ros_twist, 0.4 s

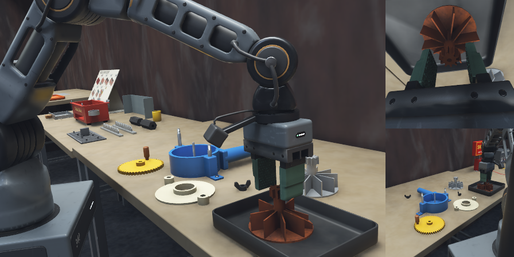R 532 -205 76, 0 0 -100, -40 92 0, 46. Base. Camera 353 -709 279, 10 98 -20, 99 -12 -8

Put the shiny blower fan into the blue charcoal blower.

twist: {linear: {x: 0.092, y: 0.124, z: 0.041}, angular: {x: 0.00, y: 0.00, z: -0.41}}
gripper: {position: 0.046}
cmd_vel: {linear: {x: 0.000, y: 0.000}, angular: {z: 0.000}}
